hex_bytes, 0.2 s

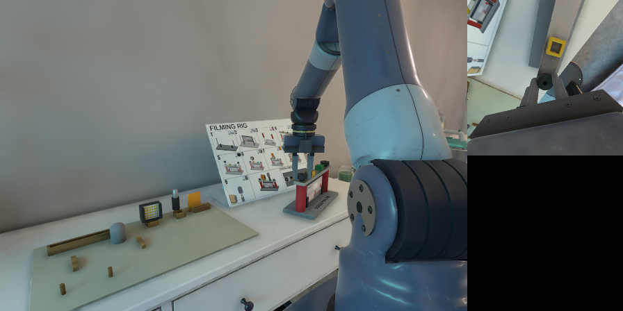R 201 222 742, 1 100 0, 100 -1 -9, 29. Base. Camera 1263, 0 21 98, 100 1 0

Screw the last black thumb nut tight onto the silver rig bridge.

8008008007FD7F8D1BC8C800800800
